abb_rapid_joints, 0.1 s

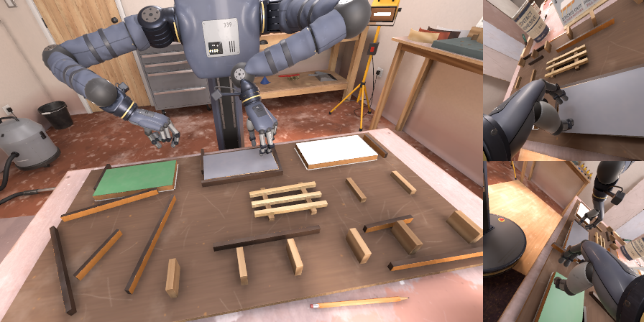R joints 53 75 -66 118 109 -59 -59, 383 -233 93, 0 4 -100, 0 100 4, 30, tips 15 24 124, 24 70 125, 6 70 125, -10 40 66, -21 39 60. L joints 95 20 -117 121 53 -89 132, 441 64 71, -3 -2 -100, -91 -41 4, 39, tips 15 -20 125, 24 -74 125, 6 -74 125, -10 -40 66, -22 -39 60. Torso joints 636. Base. Camera 1009 -45 482, -78 7 -63, 14 99 -6
T_ROB_R: MoveAbsJ [52.5,74.7,-66.1,118.4,108.8,-58.9,-58.5], vmax, fine, tool0;
T_ROB_R: g_MoveTo 30.5;
T_ROB_R: Set_thumb [15.3,24.5,124.0];
T_ROB_R: Set_index [23.7,69.8,125.3];
T_ROB_R: Set_middle [6.4,70.0,125.2];
T_ROB_R: Set_ring [-9.9,40.0,65.8];
T_ROB_R: Set_little [-21.1,39.3,59.7];
T_ROB_L: MoveAbsJ [94.6,19.7,-116.6,120.8,53.0,-88.8,132.4], vmax, fine, tool0;
T_ROB_L: g_MoveTo 38.7;
T_ROB_L: Set_thumb [14.7,-20.2,124.6];
T_ROB_L: Set_index [23.8,-73.8,125.5];
T_ROB_L: Set_middle [6.1,-74.1,125.0];
T_ROB_L: Set_ring [-10.2,-40.1,66.1];
T_ROB_L: Set_little [-21.5,-38.7,59.7];
Set_torso [636.2];
Set_base [0.0,0.0,0.0];

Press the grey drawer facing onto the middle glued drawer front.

T_ROB_R: MoveAbsJ [53.0,76.6,-66.0,120.2,107.6,-60.7,-56.8], vmax, fine, tool0;
T_ROB_R: Set_thumb [15.5,24.9,123.8];
T_ROB_R: Set_middle [6.5,69.4,125.1];
T_ROB_R: Set_ring [-10.0,39.9,65.8];
T_ROB_R: Set_little [-21.5,39.4,59.1];
T_ROB_L: MoveAbsJ [93.2,16.7,-119.6,125.1,50.7,-99.0,145.1], vmax, fine, tool0;
T_ROB_L: g_MoveTo 38.9;
T_ROB_L: Set_thumb [14.9,-20.1,124.6];
T_ROB_L: Set_index [23.7,-73.2,125.5];
T_ROB_L: Set_middle [6.1,-73.6,125.8];
T_ROB_L: Set_ring [-10.5,-40.2,65.4];
T_ROB_L: Set_little [-21.3,-38.6,59.8];
Set_torso [634.8];
Set_base [-0.1,0.0,0.0];
